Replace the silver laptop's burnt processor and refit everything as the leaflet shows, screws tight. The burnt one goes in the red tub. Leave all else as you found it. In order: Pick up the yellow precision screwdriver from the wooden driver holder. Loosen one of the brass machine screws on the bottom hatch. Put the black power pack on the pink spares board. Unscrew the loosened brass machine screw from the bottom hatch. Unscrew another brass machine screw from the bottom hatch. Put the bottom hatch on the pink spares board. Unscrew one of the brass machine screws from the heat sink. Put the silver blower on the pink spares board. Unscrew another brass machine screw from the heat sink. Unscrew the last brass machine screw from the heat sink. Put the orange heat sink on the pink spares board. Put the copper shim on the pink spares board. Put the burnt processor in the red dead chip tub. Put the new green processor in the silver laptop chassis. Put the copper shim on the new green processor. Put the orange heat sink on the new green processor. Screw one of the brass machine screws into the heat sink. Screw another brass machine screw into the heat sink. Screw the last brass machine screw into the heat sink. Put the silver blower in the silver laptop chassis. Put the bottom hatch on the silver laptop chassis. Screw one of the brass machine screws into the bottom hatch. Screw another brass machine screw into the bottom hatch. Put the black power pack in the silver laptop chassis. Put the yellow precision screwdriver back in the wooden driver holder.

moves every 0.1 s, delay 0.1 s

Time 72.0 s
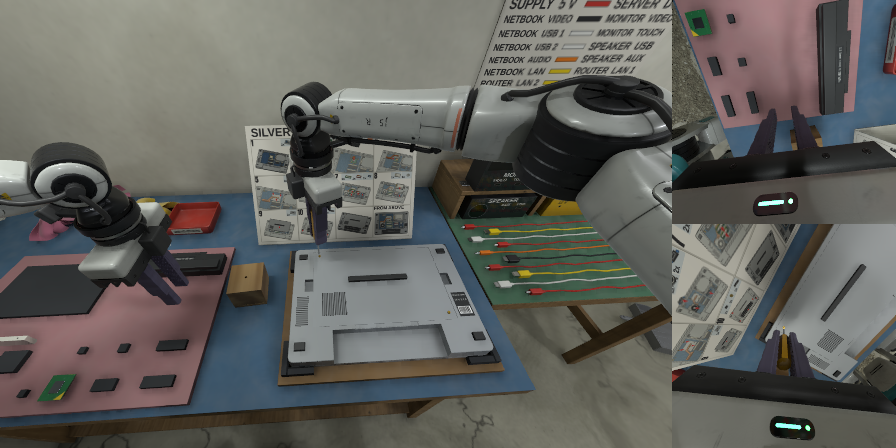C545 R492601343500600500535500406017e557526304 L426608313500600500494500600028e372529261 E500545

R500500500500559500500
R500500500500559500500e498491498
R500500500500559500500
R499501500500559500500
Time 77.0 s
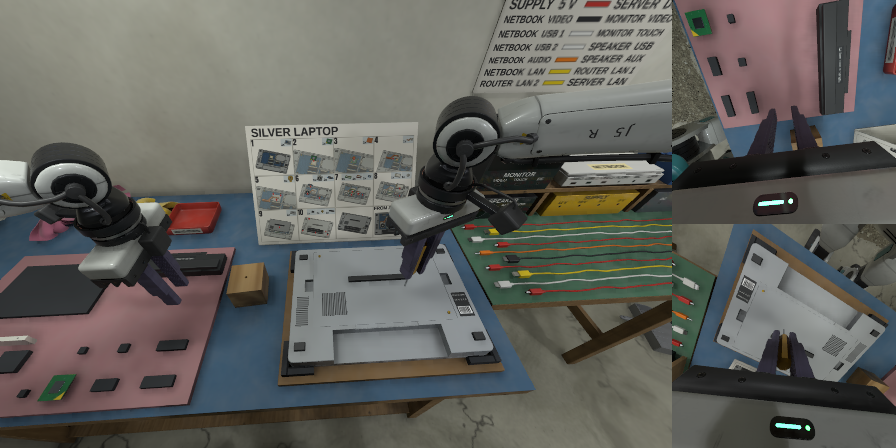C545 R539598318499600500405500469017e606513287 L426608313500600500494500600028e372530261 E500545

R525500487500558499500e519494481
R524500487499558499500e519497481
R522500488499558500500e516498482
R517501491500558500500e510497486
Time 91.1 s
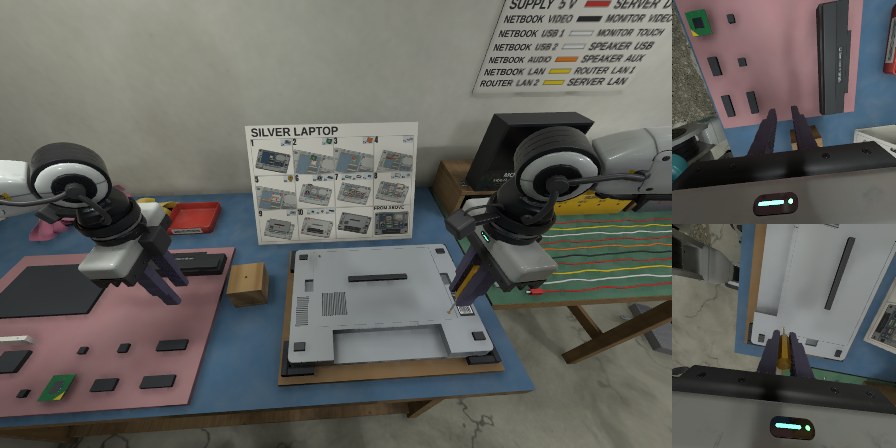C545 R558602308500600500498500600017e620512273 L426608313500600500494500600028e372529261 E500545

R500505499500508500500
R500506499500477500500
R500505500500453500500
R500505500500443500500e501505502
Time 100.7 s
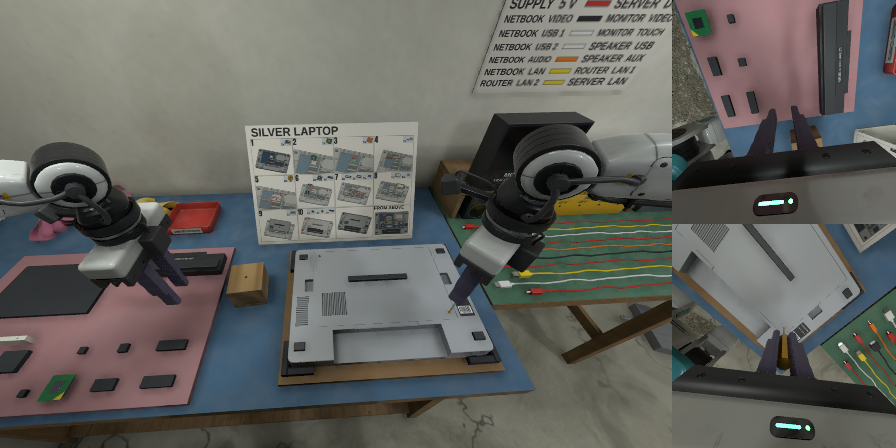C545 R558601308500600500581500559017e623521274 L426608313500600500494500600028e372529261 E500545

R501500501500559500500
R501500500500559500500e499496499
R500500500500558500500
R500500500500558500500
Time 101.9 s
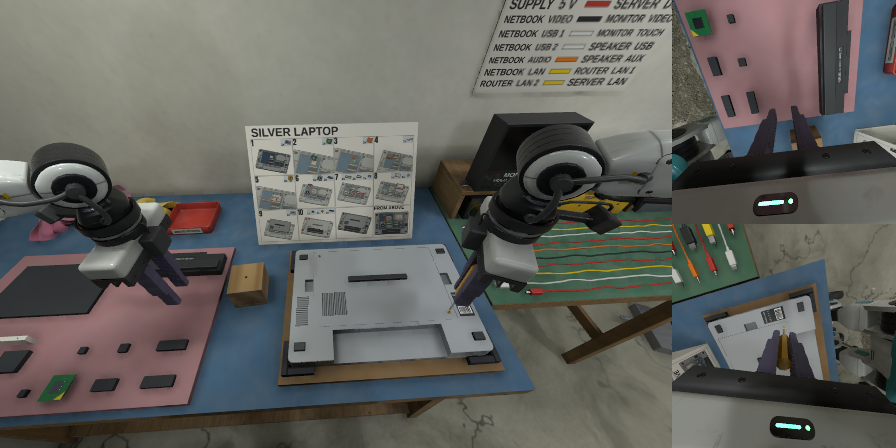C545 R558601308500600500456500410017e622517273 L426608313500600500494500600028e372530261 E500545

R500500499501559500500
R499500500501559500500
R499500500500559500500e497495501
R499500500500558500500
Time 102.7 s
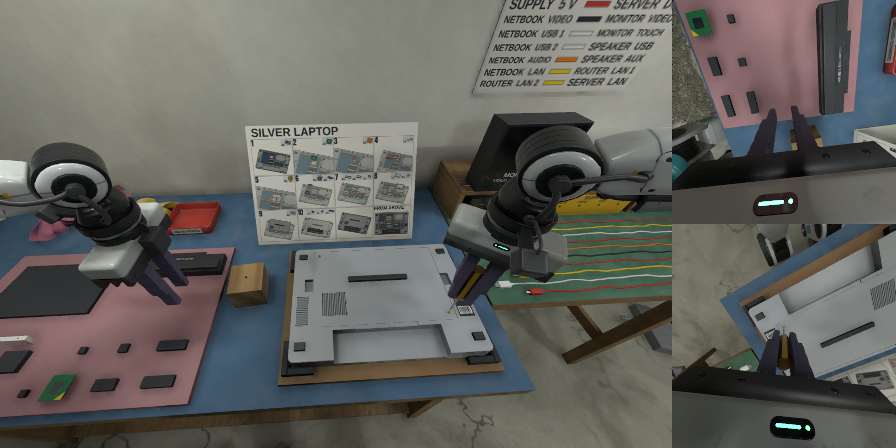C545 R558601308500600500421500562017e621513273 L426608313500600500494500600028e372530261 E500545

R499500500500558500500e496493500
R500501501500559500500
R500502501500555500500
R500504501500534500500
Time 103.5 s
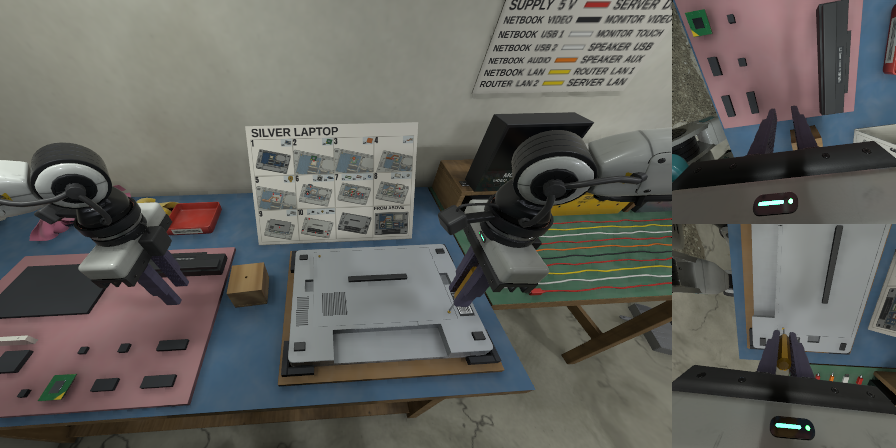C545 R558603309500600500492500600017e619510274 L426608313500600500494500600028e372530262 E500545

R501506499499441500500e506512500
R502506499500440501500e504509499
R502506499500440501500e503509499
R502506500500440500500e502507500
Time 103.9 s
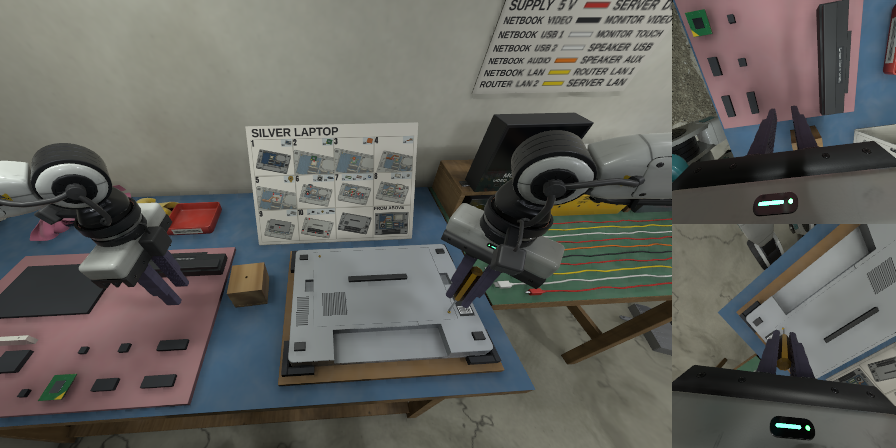C545 R558603308500600500418500558017e621515274 L426609313500600500494500600028e373530262 E500545

R502506500500440500500e500505501
R502506501500441500500
R502506501500441500500
R502506502500440501500
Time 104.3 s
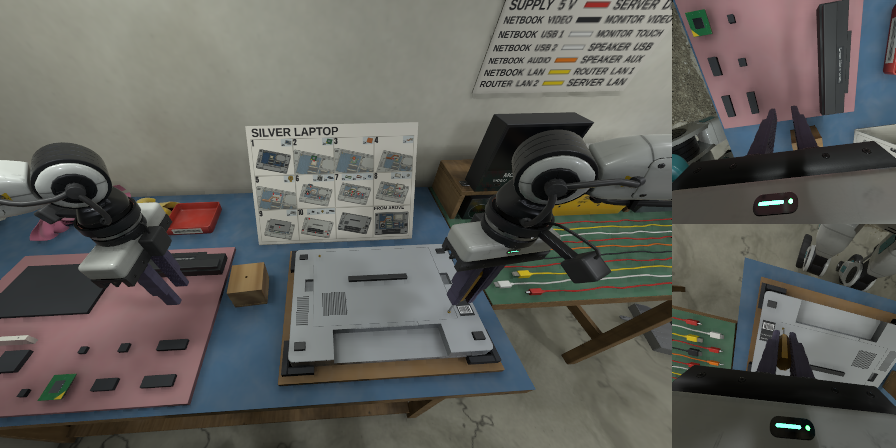C545 R558602308501600499404500473017e622516274 L426608313500600500494500600028e373530262 E500545

R502506502500440501500e502505499
R501506502501440501500e500503500
R501506502501440500500e502504500
R500506502501440501500e500505501
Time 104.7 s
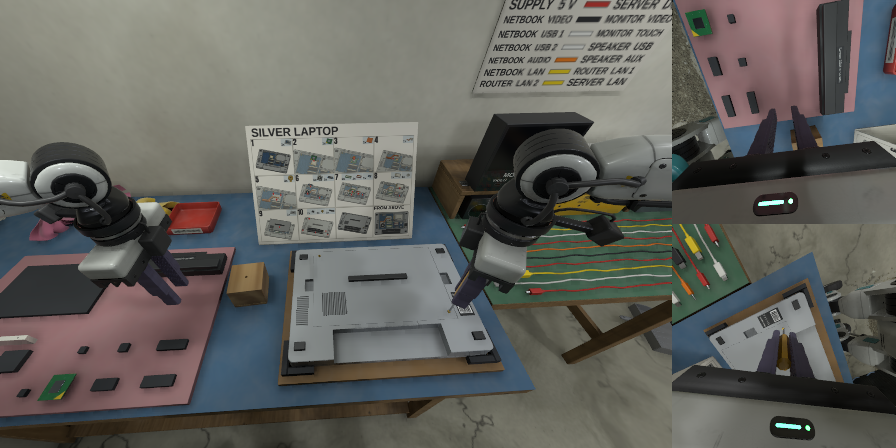C545 R558602308501600499460500408017e622518274 L426608313500600500494500600028e372530262 E500545

R500506502500440501500e502505500
R500506502500441501500e502507500
R499506502500441501500e502506500
R499506502500440501500e502506500
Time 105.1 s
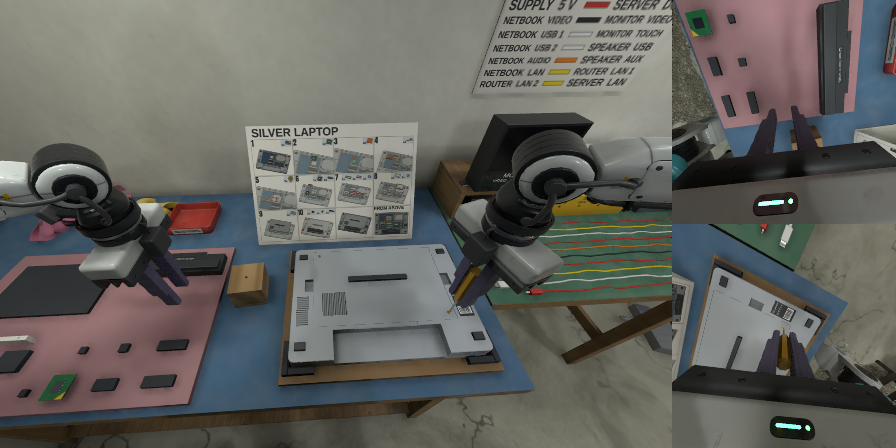C545 R559602308501600499545499411017e623519274 L426609313500600500494500600028e372529262 E500545

R499506501500440501500e502506500
R499506501500440501500e501504500
R499506501500440501500e501504500
R499506500500440501500e501505500
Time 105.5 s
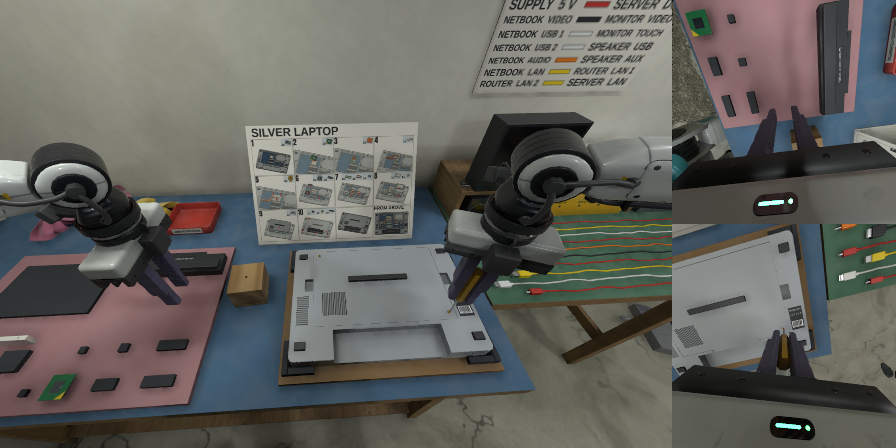C545 R558602309501600500598499479017e623520274 L426608313500600500494500600028e372529262 E500545

R499506500500440501500e501505500
R499506500500440501500e501505500
R499506500499444501500e502505500
R499506499499465501500e501504500
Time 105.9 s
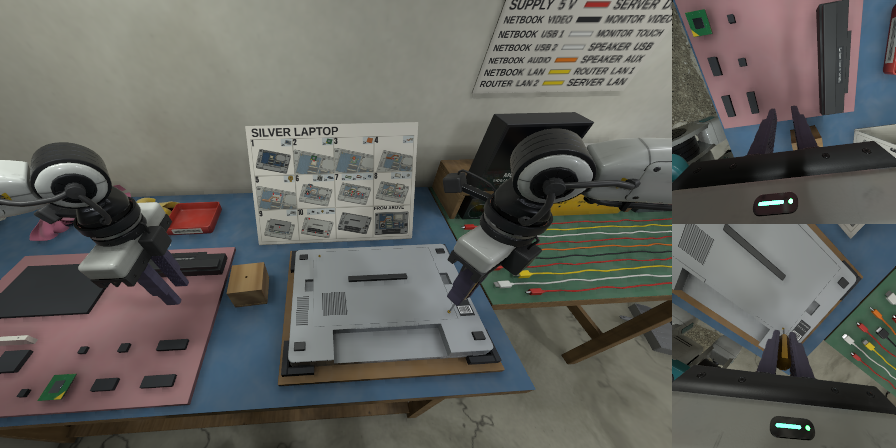C545 R558602309501600500578499562017e623521274 L426608313500600500494500600028e372530262 E500545

R500506499500487501500
hold
hold
R500500500
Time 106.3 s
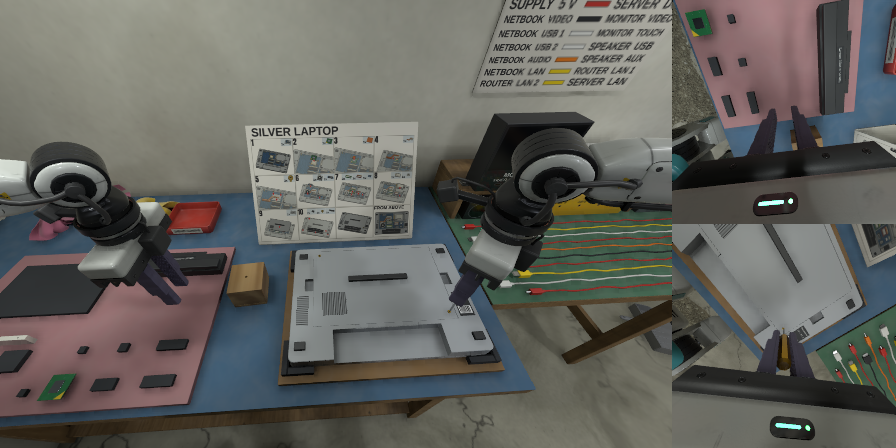C545 R558602309500600500564499577017e623522274 L426608313500600500494500600028e372529262 E500545

R500495499500504500500
R500494500500524500500
R500497500500546500500
R501500500500557500500e500495499
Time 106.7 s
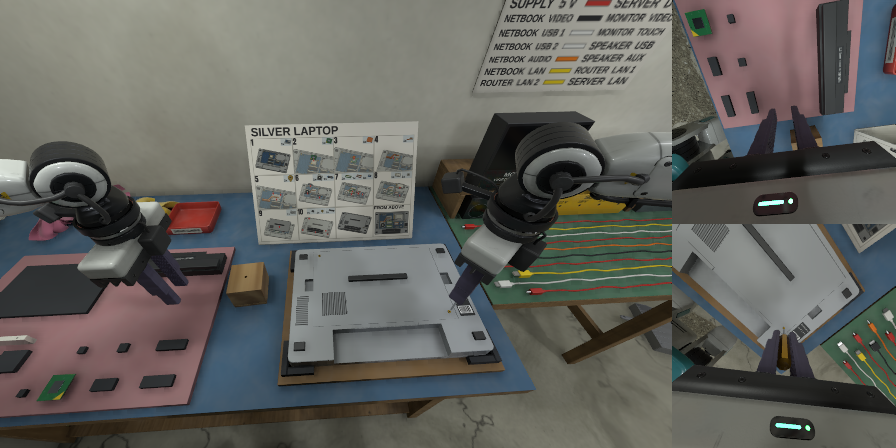C545 R558600309500600500581500559017e623521274 L426608313500600500494500600028e372529261 E500545

R501500500500559500500
R500500500500559500500
R500500500500559500500e499497500
R501500500500559500500
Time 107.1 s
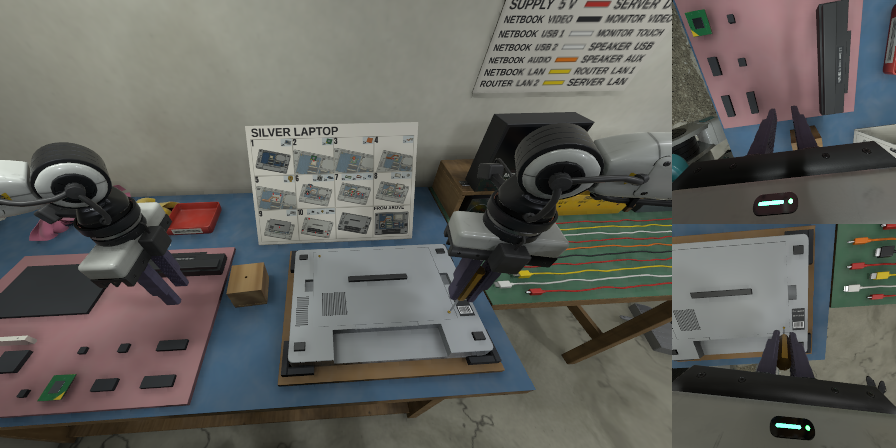C545 R558601308500600500597500474017e623520273 L426608313500600500494500600028e372529261 E500545

R501500500500559500500e501496498
R501500499500559500500
R500500500501559500500
R500500499501559500500e499495499
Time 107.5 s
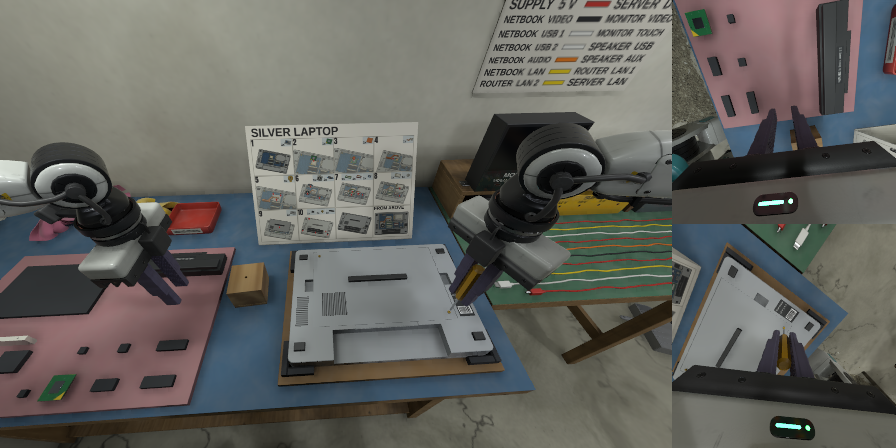C545 R558601308500600500540500408017e623519273 L426608313500600500494500600028e372529261 E500545

R500500499500559500500
R500500499500559500500
R500500500500559500500e499496499
R500501500500559500500
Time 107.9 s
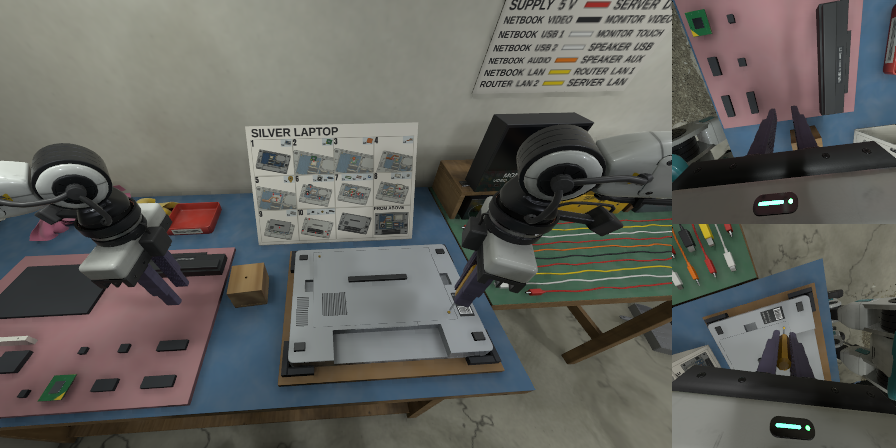C545 R558601308500600500454500411017e623517273 L426609313500600500494500600028e372529261 E500545

R499502500500555500500
R499505499501534500500
R500506500501508500500e499498501
R501505500500477500500e499500501
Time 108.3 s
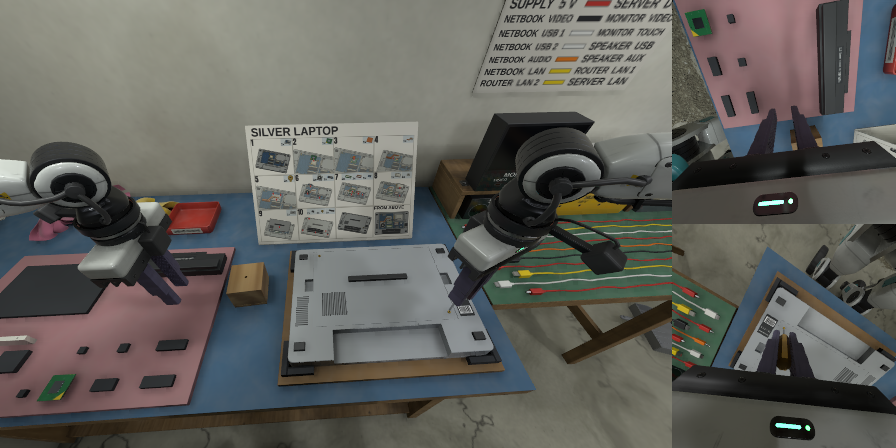C545 R558602308500600500410500456017e622516273 L426608313500600500494500600028e372529261 E500545

R501505500500453500500e500504501
R501506500500443500500e500505501
R501506501499440500500
R501506501499440500500
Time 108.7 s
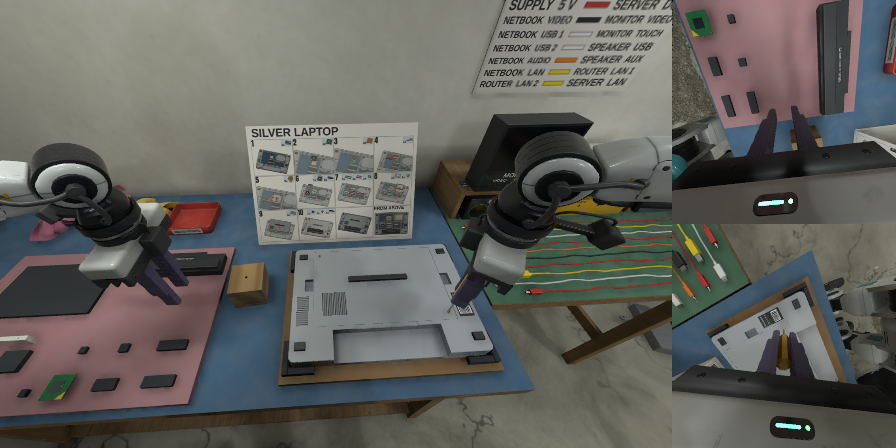C545 R558602308500600501458501409017e622517273 L426608313500600500494500600028e372530262 E500545

R500506501500440500500
R500506501500440500500e501504501
R500506501500439500500e500502501
R500506501500439500500e500504501
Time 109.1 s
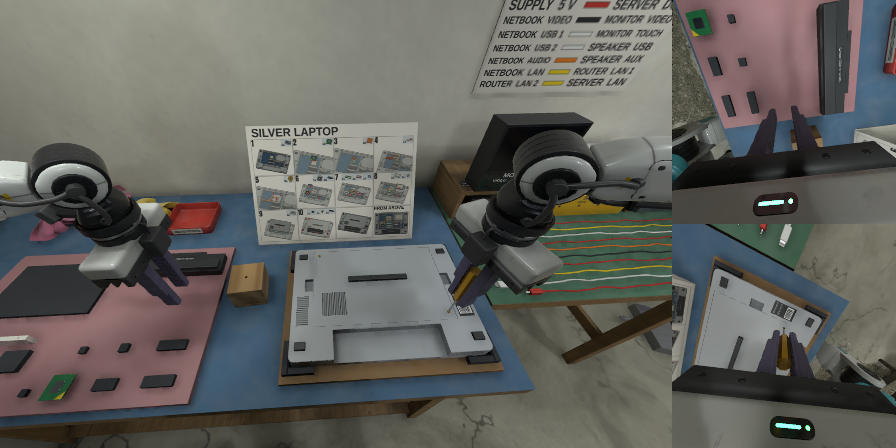C545 R558602309500600500534500406017e622519274 L426608313500600500494500600028e372530262 E500545

R500506501500440500500e501505501
R500506501500440500500e501505501
R500506501500440500500e502505500
R500506501500440500500e500505501
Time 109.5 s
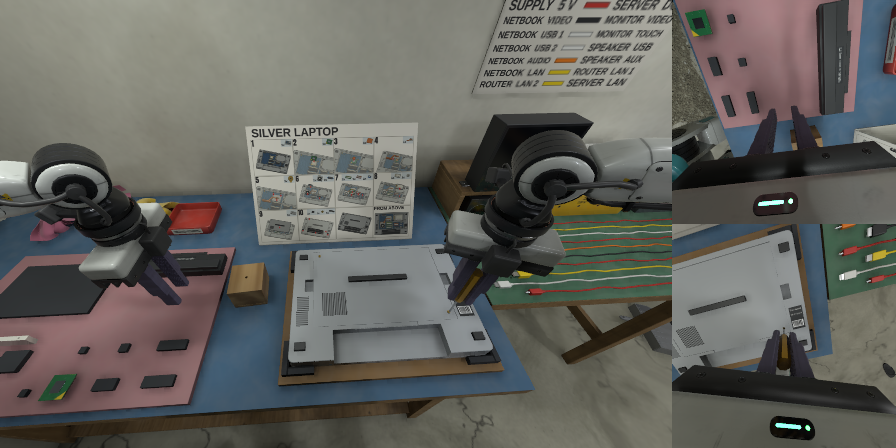C545 R558603309501600500598499479017e623520274 L426609313500600500494500600028e372530262 E500545

R500506501500440500500e500504501
R500506500500440500500
R500506500500444501500
R500506500500464501500
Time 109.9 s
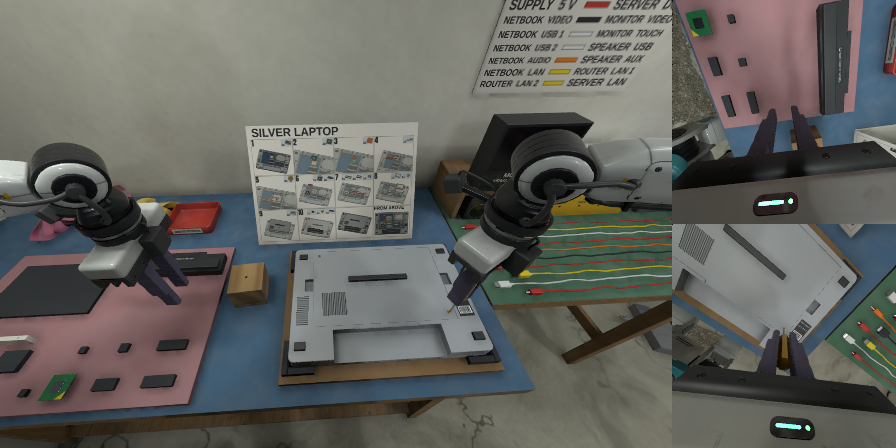C545 R558602309501600500585499553017e623521274 L426608313500600500494500600028e373530262 E500545

hold
R500506501500497500500
hold
hold
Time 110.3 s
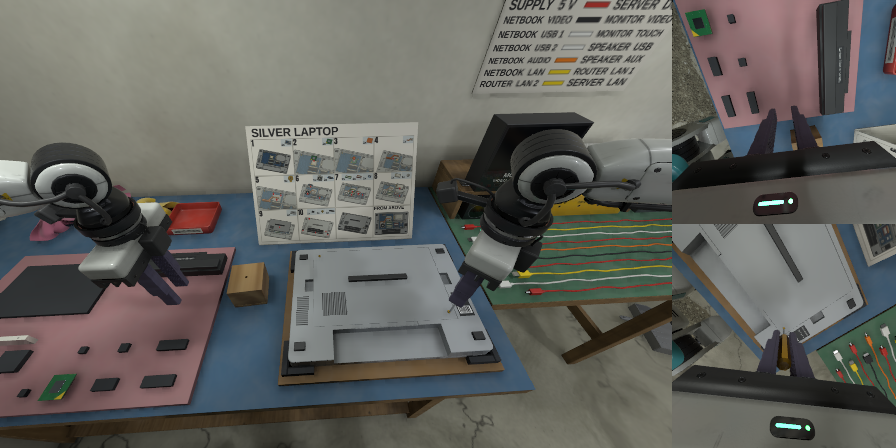C545 R558602309501600500564500577017e623521274 L426608313500600500494500600028e373530262 E500545

R500499500 L516500503
R501493500 L532500505
R506488498500505501500 L546500507
R512489493500511500500 L554500507
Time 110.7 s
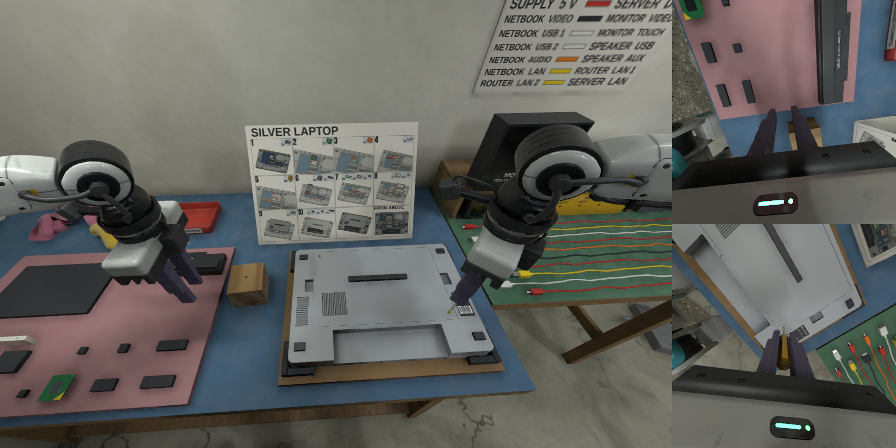C545 R558600308500600500564500577017e623521273 L435608315500600500494500600028e375529267 E500545

R520494489500513500500 L558500508
R523498488500513500500e516503475 L559499509e540493540
R519503490499513500500 L559499508e544493537
R512505494499512499500 L559499508e546496533
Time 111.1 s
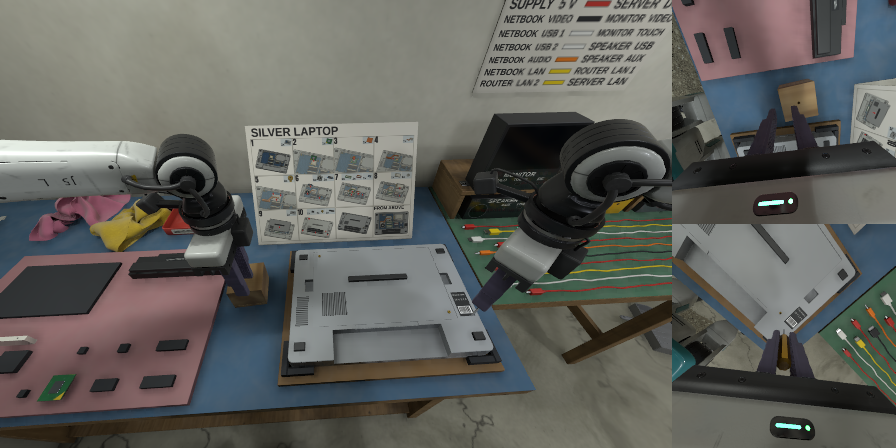C545 R566598304499600501578500562017e629522265 L460608318499600500494500600028e391526285 E500545

R505504497500507499500 L559500508e548500529
L558500509e550502525
R500500500500501500500 L558500509e553502521
L559500508e552502516
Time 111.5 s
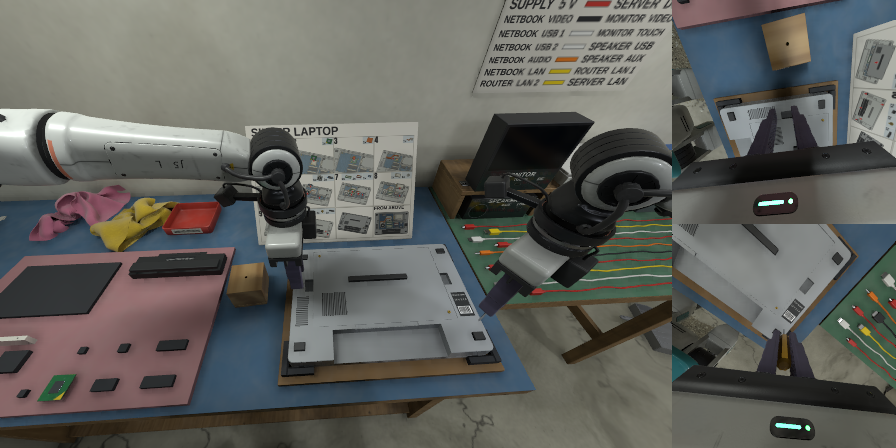C545 R569600303500600500584499555017e631523262 L486608322499600500494500600028e413526299 E500545

L559500508e554503512
L557499509
L551500508
L544500507
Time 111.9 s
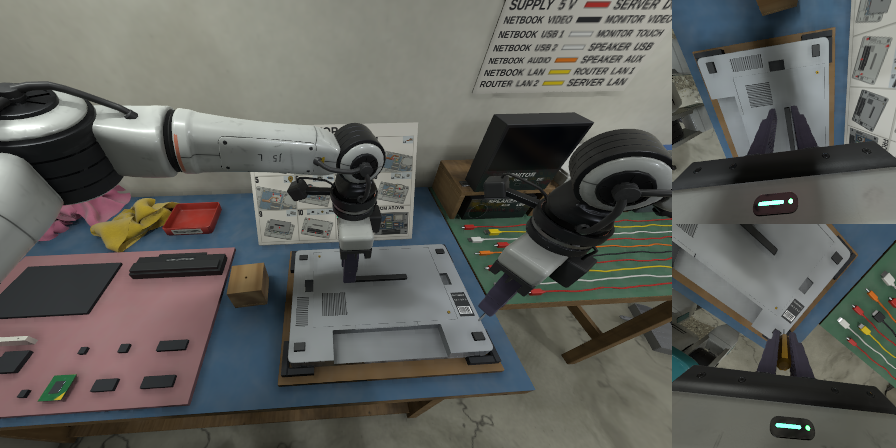C545 R569600303500600500584500554017e631523262 L511608325499600499494501600028e438527304 E500545

L534500506
L524500504
L512500503
hold
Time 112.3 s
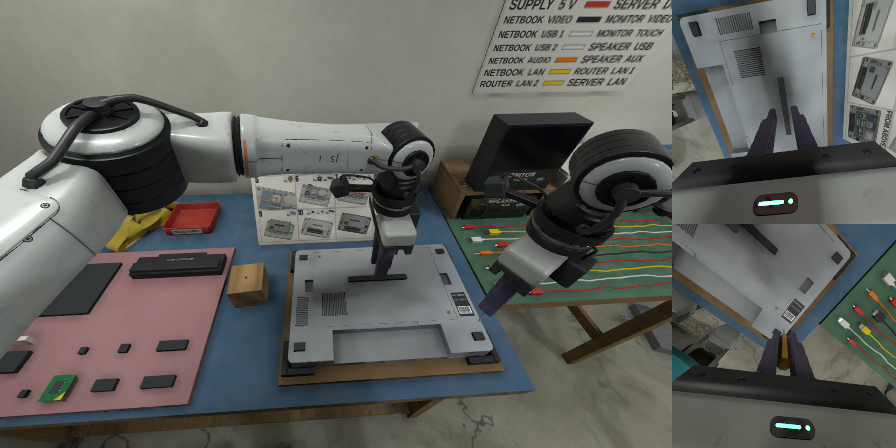C545 R569600303500600500584500554017e631523262 L525608327500600499494501600028e454529304 E500545

L500500501
hold
hold
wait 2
R500506500 L499509501
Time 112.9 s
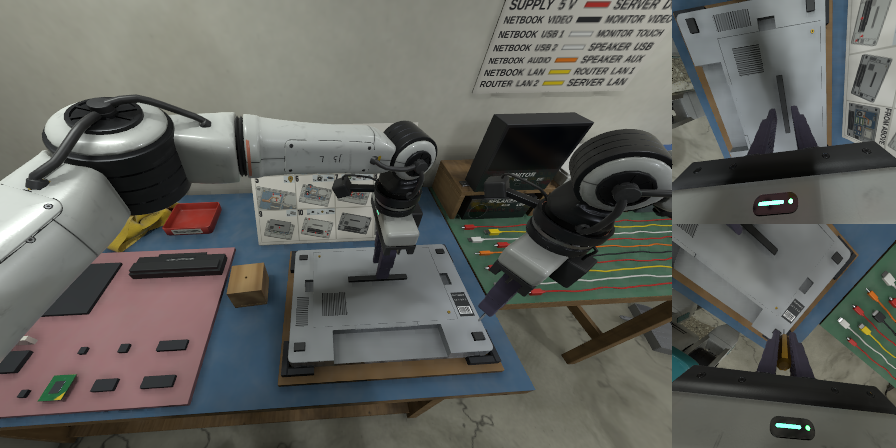C545 R569600303500600500584500554017e631523262 L525608327500600500494500600028e455529304 E500545

R500511500 L498517501
R500511500 L499519500
R500508500 L500516500
R500507499 L500512500
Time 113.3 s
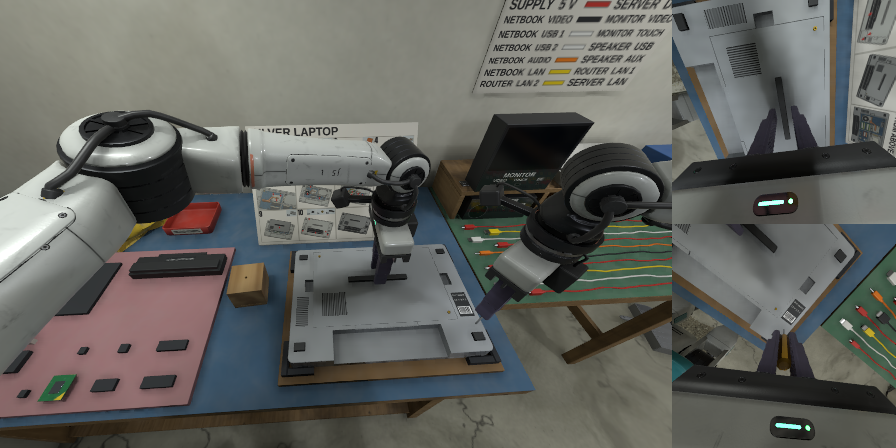C545 R569604303500600500584500554017e631524262 L525614327500600500494500600028e455532304 E500545

R500508500 L500509500
R500509500
hold
L501500501500500500472
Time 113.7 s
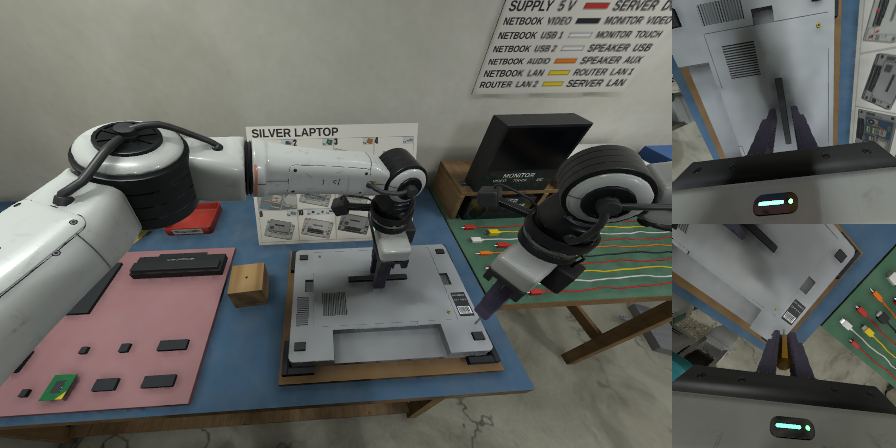C545 R569604303501600500584499554017e631524263 L525618328500600500494500600028e455535304 E500545

hold
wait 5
L500499501
L500497501
L500495501
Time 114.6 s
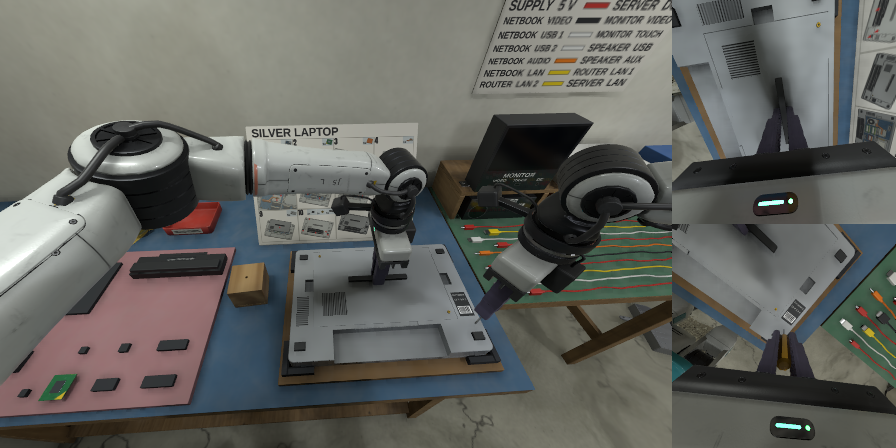C545 R569604303501600500584499554017e631524263 L525617328500600500494500600011e455535304 E500545

L500493501
L500493500
L501495500
L501495501
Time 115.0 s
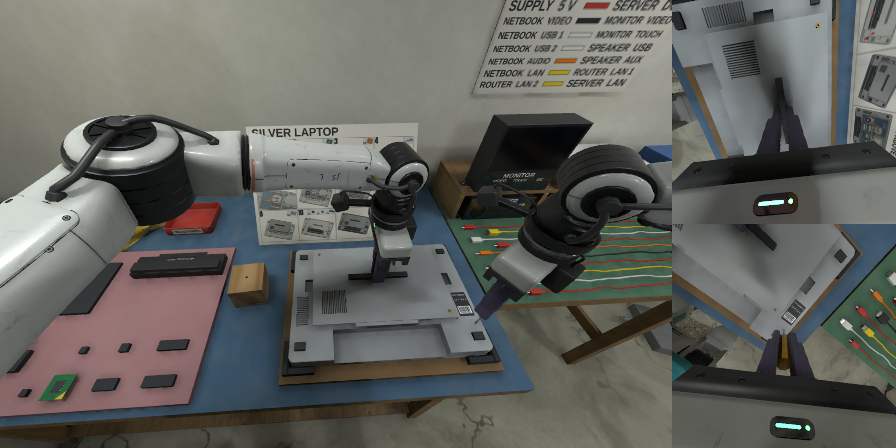C545 R569604303501600500584499554017e631524263 L525615328500600500494500600011e455533304 E500545

L501496501
hold
hold
hold
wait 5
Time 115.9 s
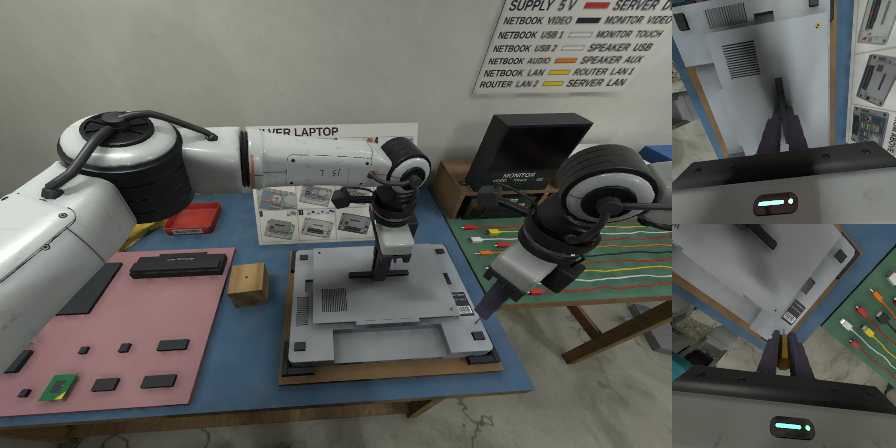C545 R569604303501600500584499554017e631524263 L525614328500600500494500600011e455533304 E500545

L500500501
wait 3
R501501499 L501491501
R501493499500504501500 L499483501
R501490500500524501500 L493482501
R501490501500546500500 L485486500
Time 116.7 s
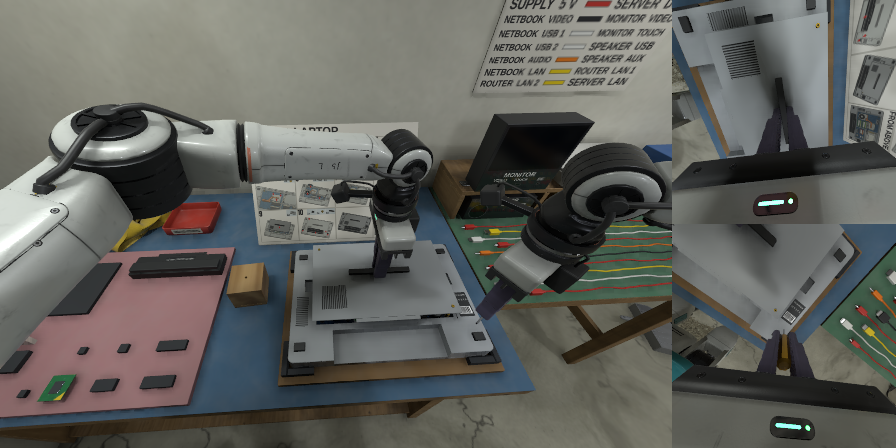C545 R569602302500600500585500552017e631524262 L524610328500600500494500600011e454530304 E500545

R502492503500556500500e499495499 L468493500
R502494503500557500500e499494499 L453498500
R501494502500557500500e499495499 L443501500
R502493501500557499500e499496500 L439500500
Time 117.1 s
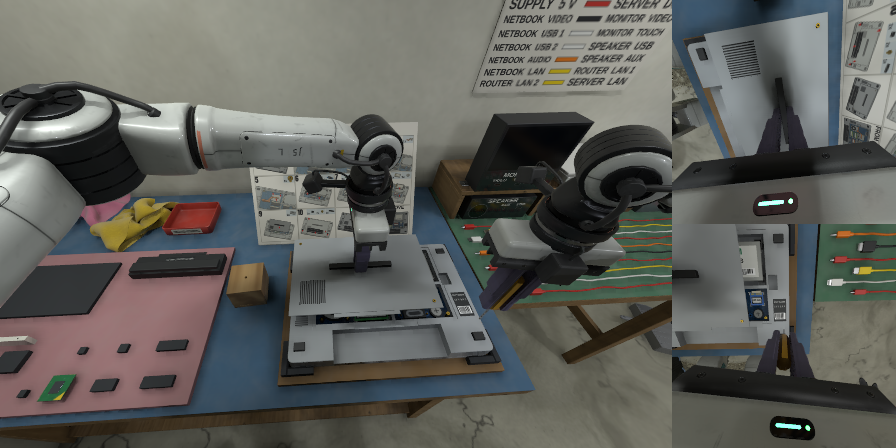C545 R569599303500600500598500479017e631523261 L511606328500600501494499600011e440527304 E500545

R502493501500557500500e499496499 L437500500
R502494503500557500500e500496499 L437500500
R504497505500558500500e500497499 L437501500
R506499507500558500500e501498498 L437500500
